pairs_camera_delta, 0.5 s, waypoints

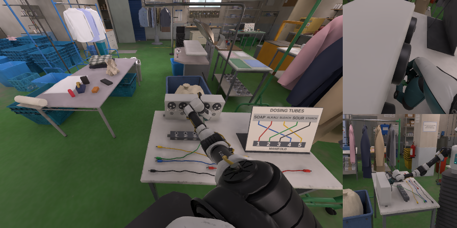R 254 22 917, -8 41 91, 98 18 0, 1, tips 17 35 105, 18 58 107, 6 45 63, -10 43 56, -22 42 50. Base. Head -36 42. Camera 1517, 0 -74 -67

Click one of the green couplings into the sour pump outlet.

position x=-2 y=-9 z=+3 rotation rx=+0.6 ry=+0.4 rz=+0.6 grip=-1 thumb thumb_x=+4 thumb_y=+21 thumb_z=-13 index index_x=+5 index_y=-20 index_z=-14 middle middle_x=+0 middle_y=+0 middle_z=+0 ring ring_x=+0 ring_y=+0 ring_z=+0 little little_x=+0 little_y=+0 little_z=+0 | base forward=+0 left=+0 turn_left=+0.0
